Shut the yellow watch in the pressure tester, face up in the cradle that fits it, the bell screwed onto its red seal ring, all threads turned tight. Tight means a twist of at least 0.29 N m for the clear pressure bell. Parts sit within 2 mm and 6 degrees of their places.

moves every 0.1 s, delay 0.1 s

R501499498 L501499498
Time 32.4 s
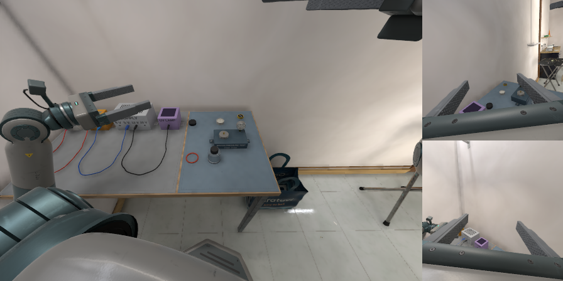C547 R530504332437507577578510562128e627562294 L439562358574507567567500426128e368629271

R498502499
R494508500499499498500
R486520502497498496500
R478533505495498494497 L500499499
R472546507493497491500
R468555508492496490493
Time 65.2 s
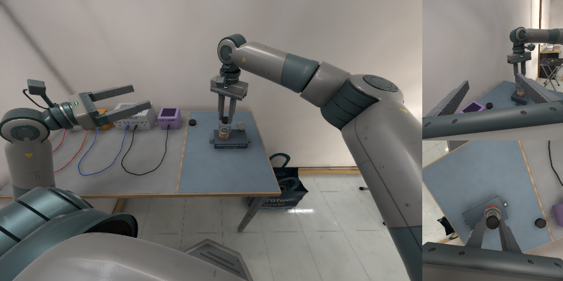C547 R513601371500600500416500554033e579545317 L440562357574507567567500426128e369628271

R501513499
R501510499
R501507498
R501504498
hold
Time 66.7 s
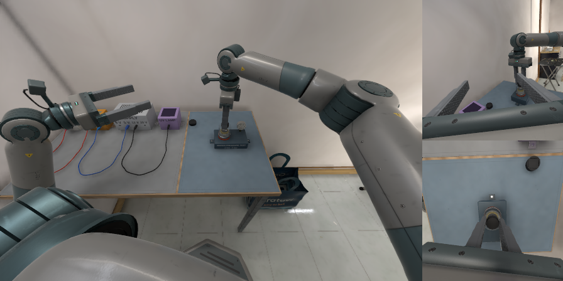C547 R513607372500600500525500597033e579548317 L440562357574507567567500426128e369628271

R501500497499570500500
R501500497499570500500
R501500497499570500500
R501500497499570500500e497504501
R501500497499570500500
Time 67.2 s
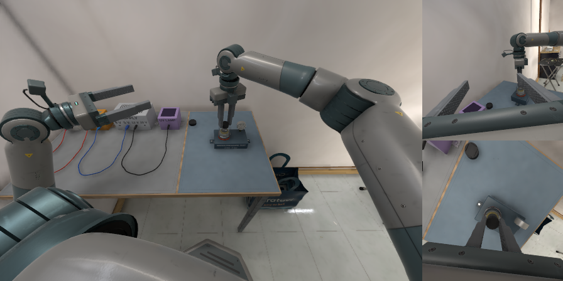C547 R517606374500600500595500530033e582546319 L443562361575507566566500425128e370628276

R500500497499570500500
R500500497499570500500
R500500497499570501500
R500500497499570501500
R500500497499570501500
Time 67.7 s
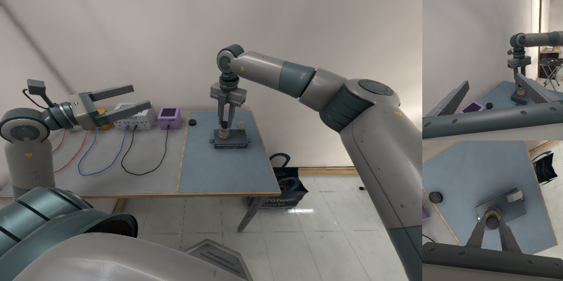C547 R514607372500600500578500438033e579547317 L440562357574507567567500426128e368628271

R500500497500570501500
R499500497500570501500
R499500497500567501500
R499500498500548501500
R499499498500527501500
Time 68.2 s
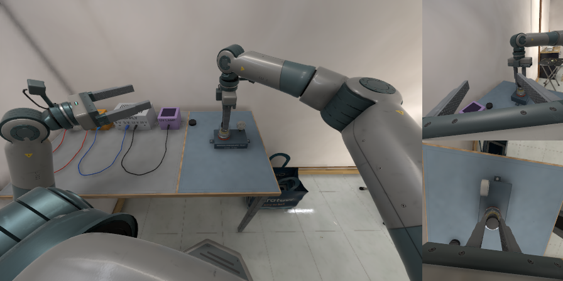C547 R514607372500600500493500400033e579546317 L440562357574507567567500426128e368628271

hold
hold
hold
hold
R499500498500500501511
hold
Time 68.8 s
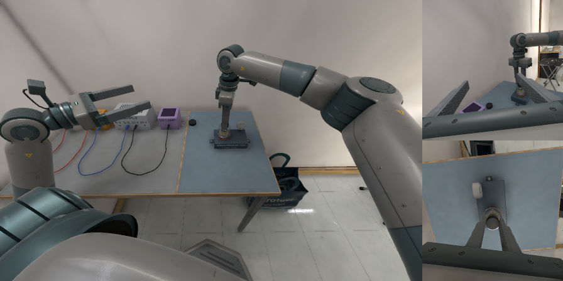C547 R514607372500600500478500403033e579546317 L440562357574507567567500426128e368628271

hold
hold
R501499499500487500500
R501499499500465500500
R500499499500444500500
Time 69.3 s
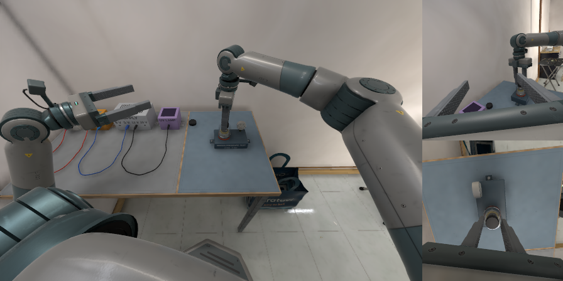C547 R514607371500600500480500402044e579546317 L440562357574507567567500426128e369628271

R500499499500432500500
R501499498501428500500
R501499498501427501500
R501499498501427501500
R501499499500426500500
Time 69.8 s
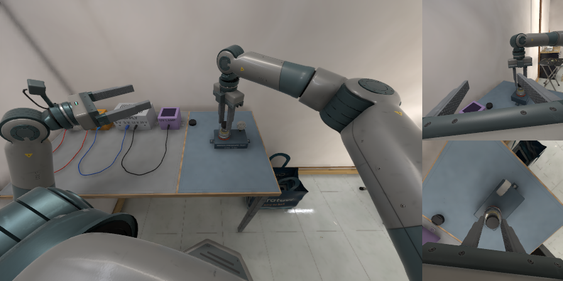C547 R514607371500600500563500423044e579547317 L440562357574507567567500426128e369628271

R500499499500426500500
R500499499500426500500
R500499499500426500500
R501499499501426500500
R501499498500426501500
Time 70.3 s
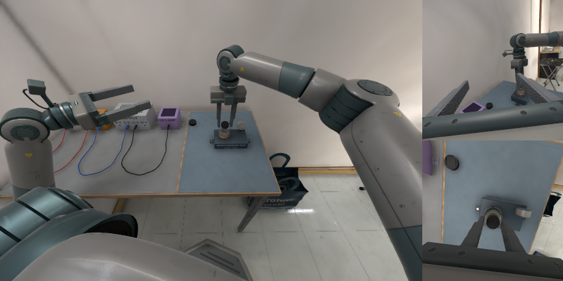C547 R513607371500600499599500516044e579547317 L440562357574507567567500426128e369628271

R501499498500427501500
R501499498500427500500
R501499499501426500500
R500499499500426500500
R500499499500426500500
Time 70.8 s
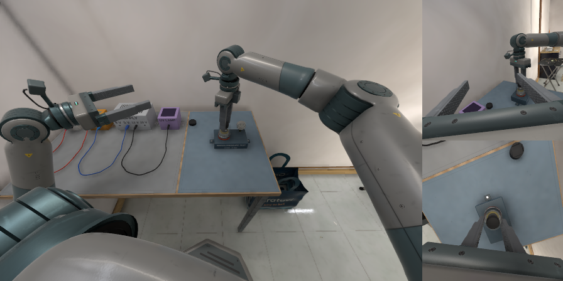C547 R514607371500600500536500593044e579548317 L440562357574507567567500426128e368628271

R500499498500426500500
R501499498500426501500
R501499498500426501500
R501499499500426500500
R500498499500439500500
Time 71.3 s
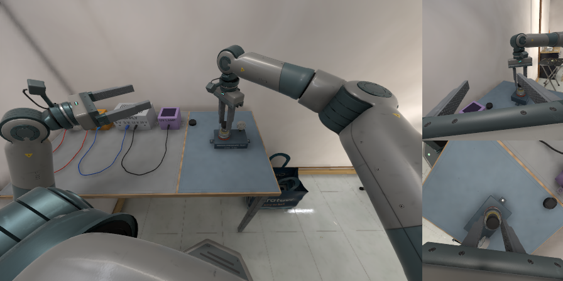C547 R514607371500600500437500578044e579548317 L440562357574507567567500426128e369628271

R500498499500461500500
hold
hold
R501499499501499500482
hold
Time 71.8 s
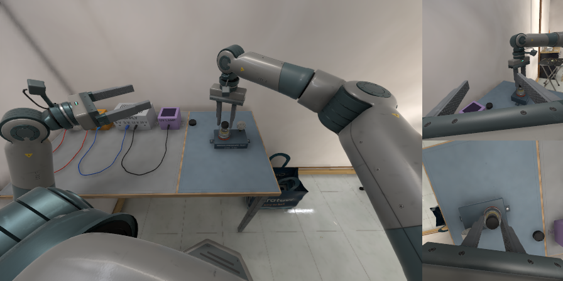C547 R513607371500600499406500534044e579548317 L440562357574507567567500426128e369628271

hold
hold
R500499499500512500492
R500499499500534500500
R501499499500555500500
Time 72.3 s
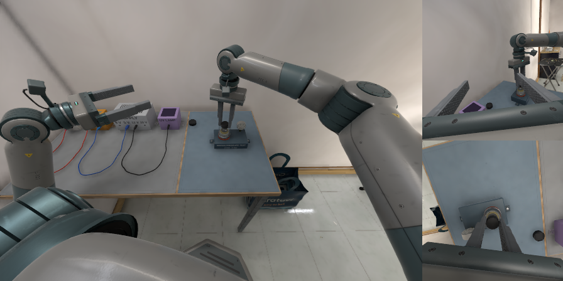C547 R513607371500600499407500536033e579548318 L440562357574507567567500426128e369628271

R501499499500567500500
R501499498500572500500e498502501
R501499498500574500500
R501499498500574500500
R501499498500574500500
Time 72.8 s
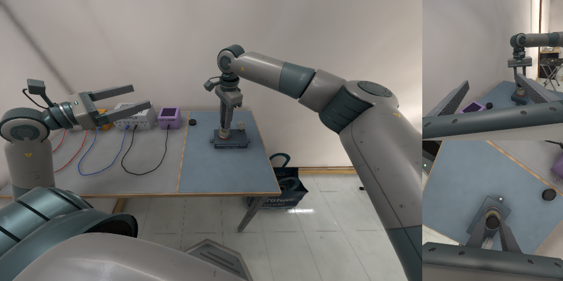C547 R513607372500600500468500595033e579548317 L440562357574507567567500426128e368628271

R501499498500574500500
R501499498500574500500
R501499498499574500500
R501499498499573500500
R501499497499573500500
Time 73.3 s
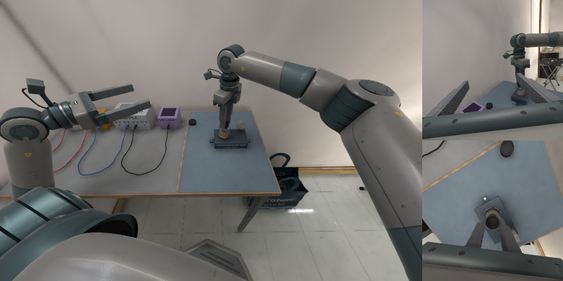C547 R517606374500600500568500574033e582547319 L443561361575507566566500425128e370628276

R501499497499574500500e497502501
R500499497499574500500
R500499497499574500500
R500499497499574500500
R500499497499574500500
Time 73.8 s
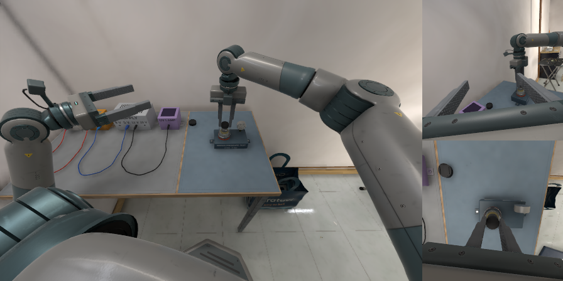C547 R517607374500600500598500479033e582547319 L443562361575507566566500425128e370628276

R500499497499574501500
R500499497499574501500
R500499497499573501500
R500499497500573501500
R499499498500561501500
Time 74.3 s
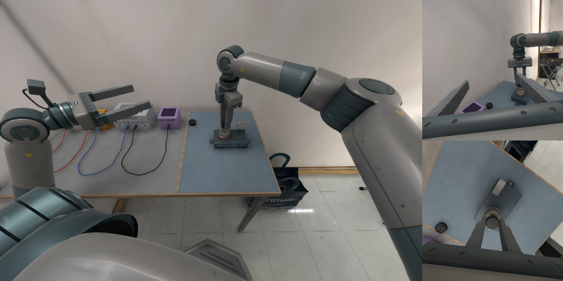C547 R517607374500600500531500405033e581546319 L443562361575507566566500425128e370628276

R499499498500539501500
R499499498500519501500
hold
hold
hold
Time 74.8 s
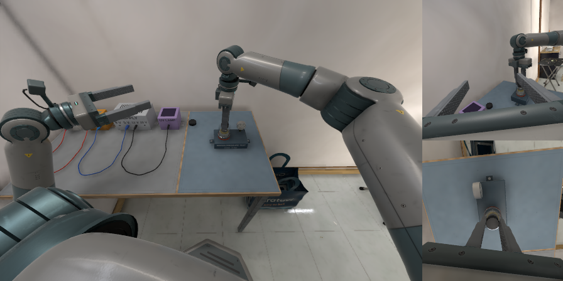C547 R514608372500600500478500402033e579546317 L440562357574507567567500426128e368628271

R500499498500499501510
hold
hold
hold
R500499499500496500500
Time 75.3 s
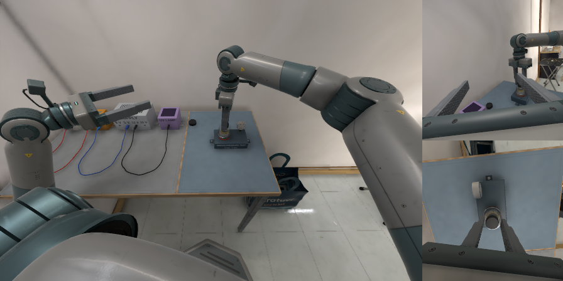C547 R514608371500600500478500402043e579546317 L440562357574507567567500426128e369628271

R500499499500477500500
R500499499500455500500
R501499498500438500500
R501499498500430500500
R501499498500427500500
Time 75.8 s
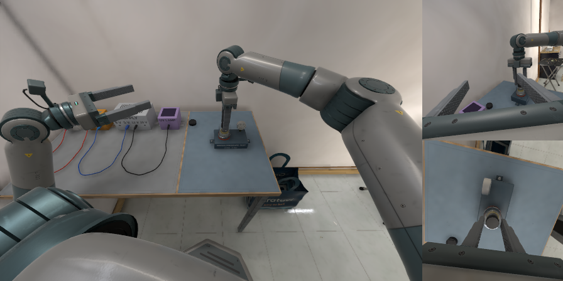C547 R514608371500600499517500401043e579546317 L440562357574507567567500426128e369628271

R500499499500426501500
R500499499501426501500
R500499499501426501500
R501499499501426500500
R501499499500426500500
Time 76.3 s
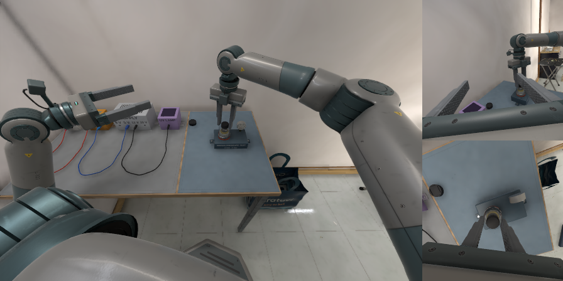C547 R513608371500600500594500465043e579547317 L440562357574507567567500426128e369628271

R501499499500426500500
R500499498500427500500
R501499498500427500500
R501499498500426500500
R501499499500426501500
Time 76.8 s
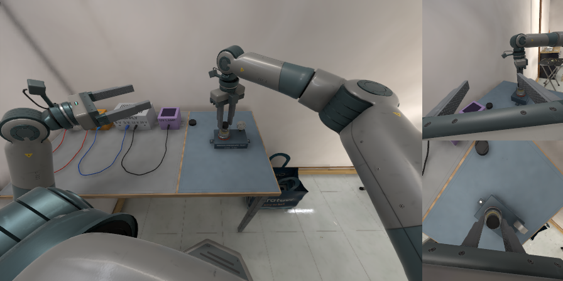C547 R513608371500600500578500563043e579547317 L440562357574507567567500426128e369628271

R500499499500426501500
R500499499500426501500
R501499498500426500500
R501499498501426500500
R501499498501426500500
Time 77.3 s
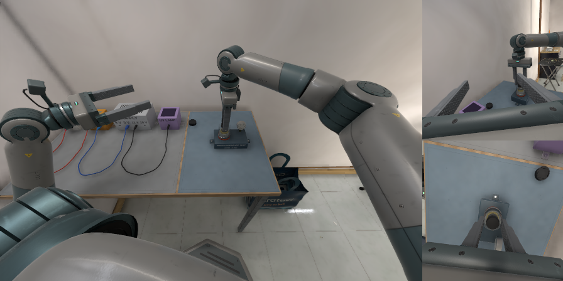C547 R513608371500600499485500599043e579548317 L440562357574507567567500426128e369628271

R501499499500427500500
R500499499500430500500
R500499499500450500500
R500499499500472500500
R501499499500489500500
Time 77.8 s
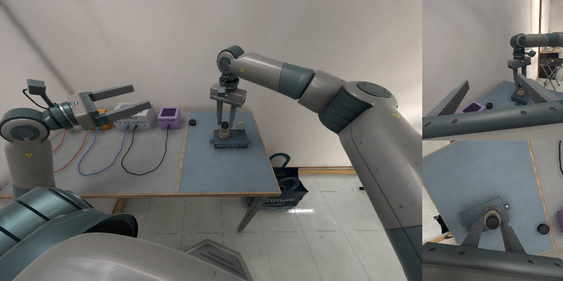C547 R513608371500600500410500543043e579548317 L440562357574507567567500426128e368628271

R501499498500497500483
hold
hold
hold
R500499498500504500492
R500499498500523500500
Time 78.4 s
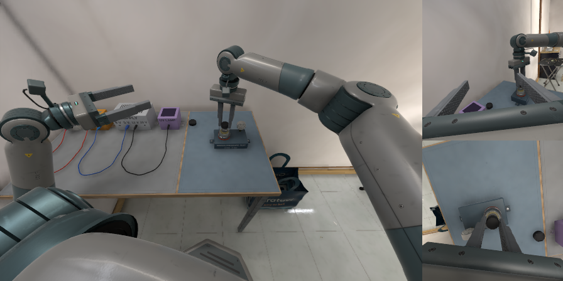C547 R517607374500600500406500535033e581548319 L443562361575507566566500425128e370628276

R500499498500545500500
R500499498500562500500
R500499498500570500500e499503500
R501499498500573500500
R501499498500574500500
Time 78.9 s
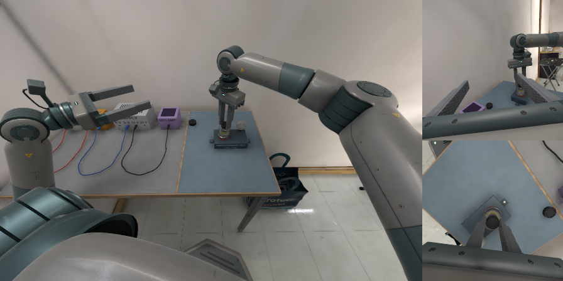C547 R517607374500600500442500582033e581548319 L443562361575507566566500425128e370628276

R501499498500574500500
R501499498500574500500
R501499498500574500500
R501499498500574500500
R501499498500573500500
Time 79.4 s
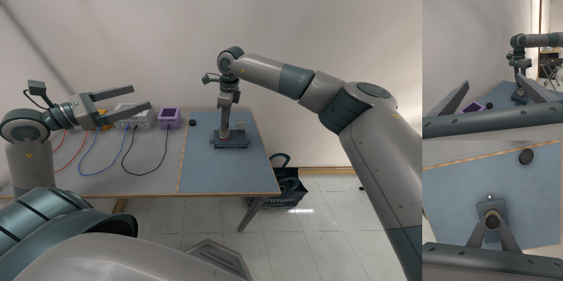C547 R517608374500600500542500591033e582548319 L443562361575507566566500425128e370628276

R501499498499573500500
R500499498499574500500
R500499497499574500500
R500499497499574500500
R500499497499574500500
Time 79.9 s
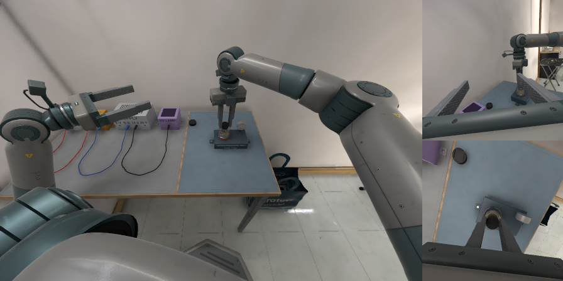C547 R514608372500600500599500512033e579548317 L440563357574507567567500426128e369629271

R500499497499574500500e496502501
R500499497499574500500
R500499497499574500500
R500499497499574500500
R500499498500573500500
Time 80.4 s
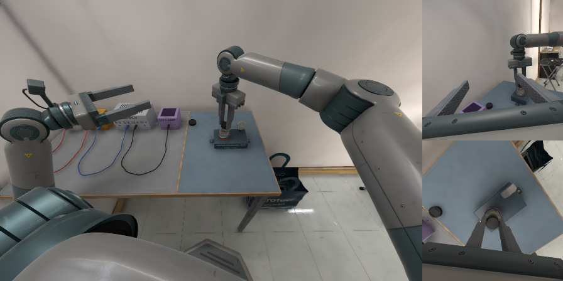C547 R517607374500600500559500419033e581547319 L443562361575507566566500425128e370628276

R500499498500570500500
R500499498500551501500
hold
hold
hold
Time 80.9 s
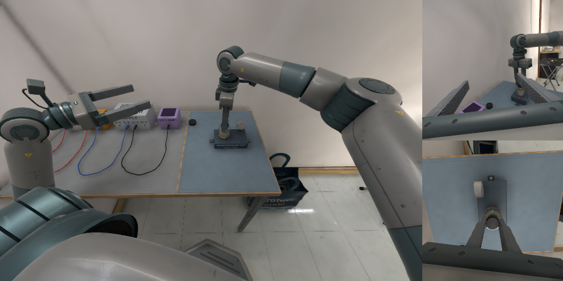C547 R517607374500600500479500402033e581546319 L443562361575507566566500425128e370628276

hold
hold
R500499498500500501511
hold
hold
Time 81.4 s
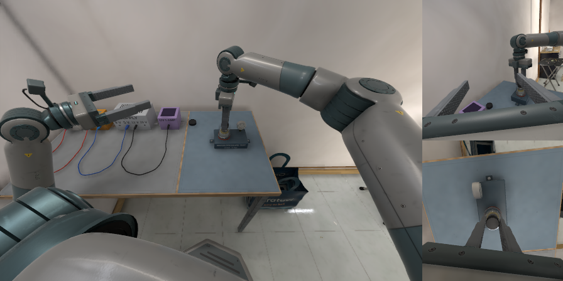C547 R517607374500600500476500403044e581546319 L443562361575507566566500425128e370628276

hold
R500499499500488500500
R500499499500466500500
R500498499500446500500
R501498499500435500500
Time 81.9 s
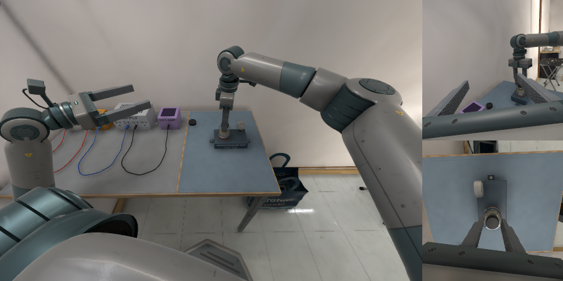C547 R513608371500600500490500400044e579547317 L440562357574507567567500426128e368628271

R501499498500431500500
R501499498501429500500
R500499498501428500500
R501499499501428500500
R500499499500429500500
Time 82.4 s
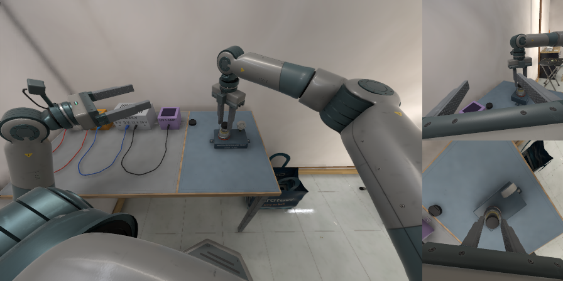C547 R514608371500600500576500435044e579547317 L440562357574507567567500426128e368628271

R501499499500429500500
R500499499500429501500
R501499499500428501500
R501499498500428500500
R501499498500429500500
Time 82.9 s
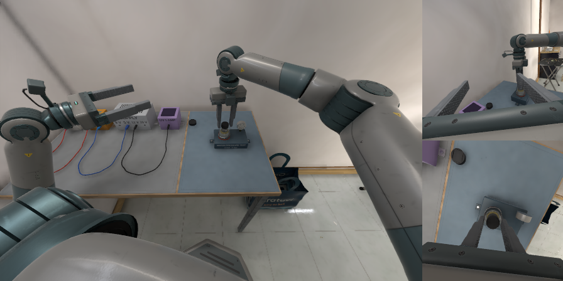C547 R513608372500600500596500529044e579548317 L440562357574507567567500426128e368628271

R500499498500429500500
R500499499500429500500
R501499499500428500500
R501499499500428501500
R501499498500429501500
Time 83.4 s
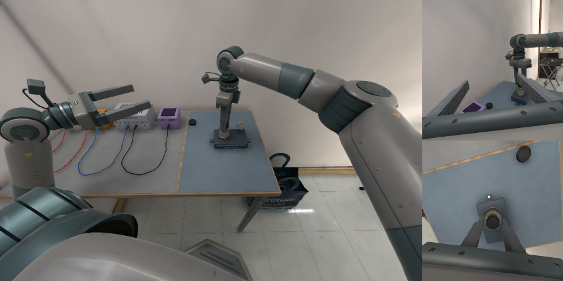C547 R513608371500600500526500597044e579548317 L440562357574507567567500426128e368628271

R501499498500429501500
R500499499501429500500
R500499499501428500500
R500499499500428500500
R501499498500429500500
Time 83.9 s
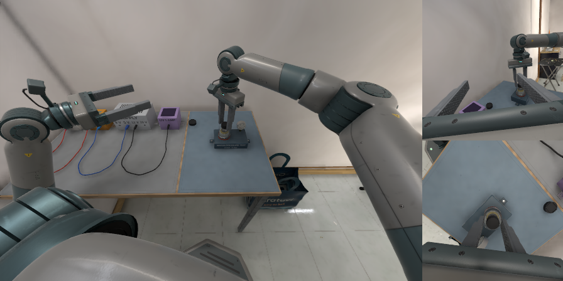C547 R513608371500600500432500573044e579548317 L440562357574507567567500426128e368628271

R501499498500429500500
R501499499500429500500
R501498499500428500500
R500498499500428500500
R500499499501441500500
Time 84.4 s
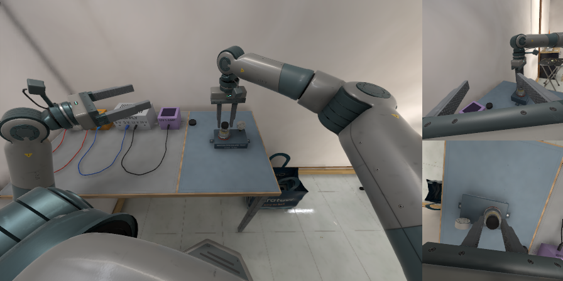C547 R514608371500600499402500482044e579549317 L440562357574507567567500426128e368628271

R500499499501462500500
hold
R501499498500494500500
R501499498500499500479
hold
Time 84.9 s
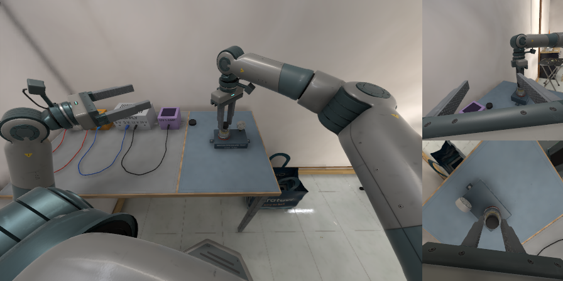C547 R513608372500600500425500434044e579549317 L440562357574507567567500426128e368628271

hold
hold
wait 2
R500499498500522500500
R500499498500545500500
R500499498500563500500
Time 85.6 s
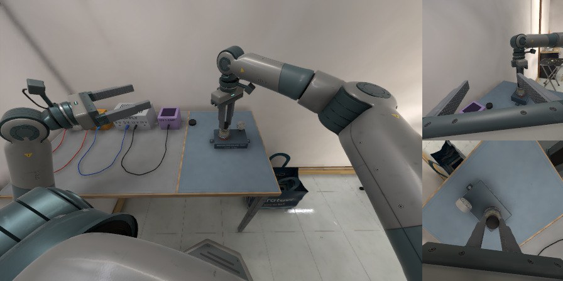C547 R517607374500600500421500439033e581548319 L443562361575507566566500425128e370628276

R500499498500569500500
R500499498500571500500
R500499498500571500500e497503501
R500499498500572500500
R500499498500572500500
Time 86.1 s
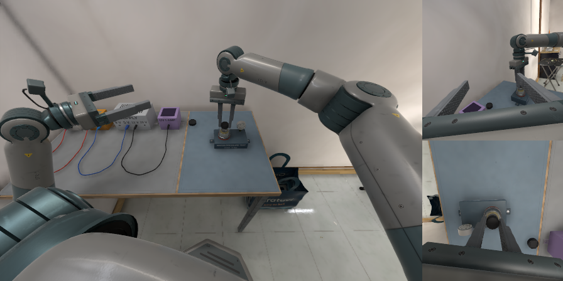C547 R517608374500600500404500527033e581548319 L443562361575507566566500425128e370628276

R500499498500572500500
R500499498500572500500
R500499498500572500500
R501499498500572500500
R501499498500571500500
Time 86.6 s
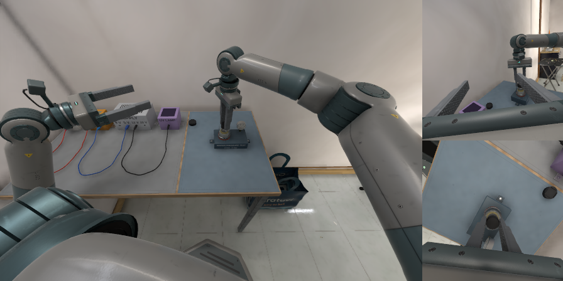C547 R517608374500600500473500596033e581548319 L443562361575507566566500425128e370628276

R501499498500571500500
R501499498500572500500
R500499498500572500500
R500499498500572500500
R500499498500572500500e497504501
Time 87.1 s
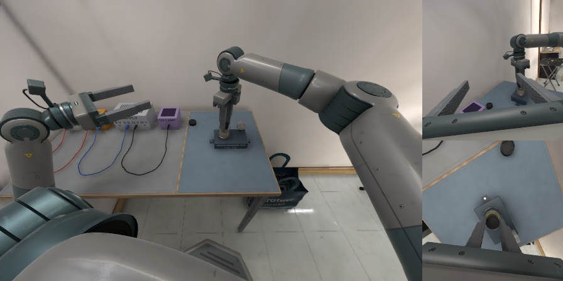C547 R517608374500600500567500574033e581548319 L443562361575507566566500425128e370628276

R500499498500572500500
R500499498500572500500
R500499497500571500500
R500499497500571500500
R500499497500572500500
